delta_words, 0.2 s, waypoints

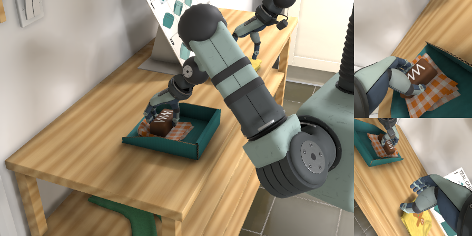R 186 554 1216, 0 100 -1, -99 0 16, 46, tips 13 10 105, 18 69 105, 3 69 105, -10 69 102. L -46 668 1045, 0 100 0, 93 0 -37, 42, tips 13 -12 104, 18 -67 105, 4 -66 105, -10 -66 102. Base. Camera 1502, -1 53 85, 100 2 0

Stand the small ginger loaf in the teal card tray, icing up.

R right 0 tipaway 0 open 1t501500499i500501500m500501500r500500500 L down 2 tipaway 0 close 15t500495499i500501500m500502500r499500501 B500500500
